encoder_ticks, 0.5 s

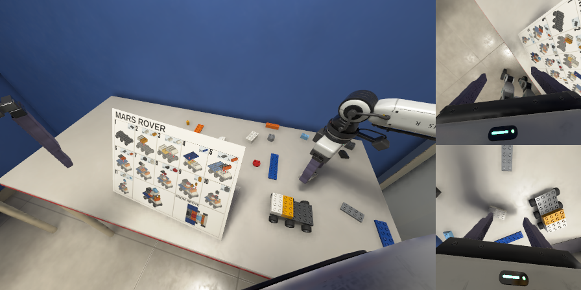R joints 80 81 -94 110 -96 78 5, 381 -414 83, -1 1 -100, -42 91 1, 86. L joints 129 59 -109 115 -66 96 -96, 380 270 310, 0 0 -100, 50 -86 0, 128. Torso joints 398. Base. Head -15 47. Camera 147 -21 566, 66 -18 -73, -26 -97 0
2957,2965,981,3295,959,2933,2102,86,3519,2724,813,3353,1301,3143,951,128,398,0,0,2048,1877,2583

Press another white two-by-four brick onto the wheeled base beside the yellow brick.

2922,2939,973,3186,958,2881,2146,86,3519,2724,813,3353,1301,3144,951,128,398,0,0,2048,1879,2583
